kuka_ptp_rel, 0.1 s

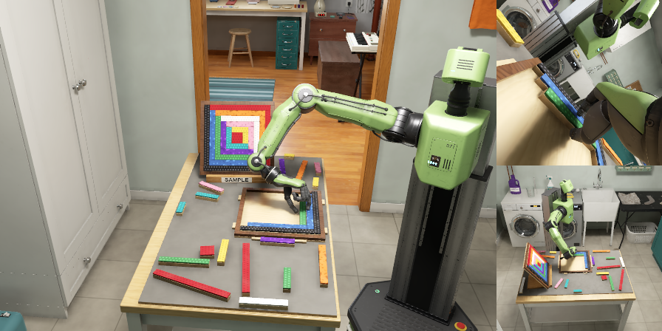R joints -50 115 81 83 17, 375 -371 41, 18 48 -86, -47 81 35, 16, tips 15 26 124, 15 69 125, 6 45 68, -10 40 60. Torso joints 596. Base. Camera 1613 263 946, -72 -50 -47, -57 82 0

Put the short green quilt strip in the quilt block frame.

PTP_REL {A1 0.26, A2 -0.13, A3 -0.08, A4 0.36, A5 0.16}
GRIP(16.7)
